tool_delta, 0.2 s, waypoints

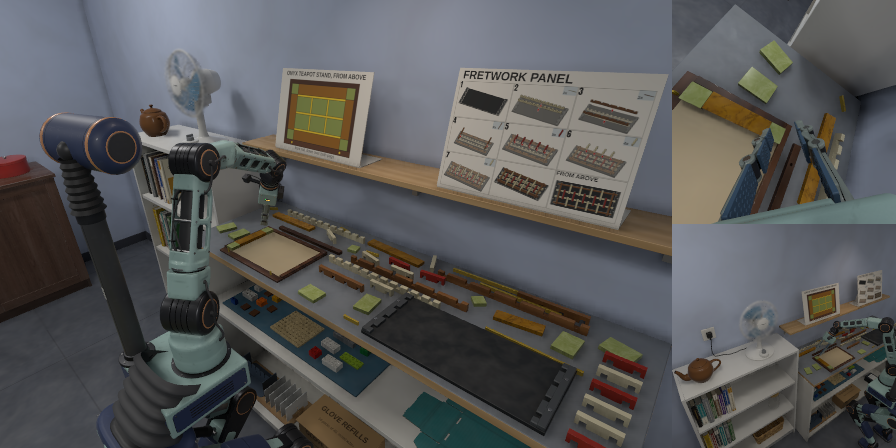R -289 619 1377, -26 85 46, 4 -47 88, 40. Base. Camera 694, -2 43 90, 100 4 0

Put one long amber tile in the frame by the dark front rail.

R471526505485509523500 B500500500
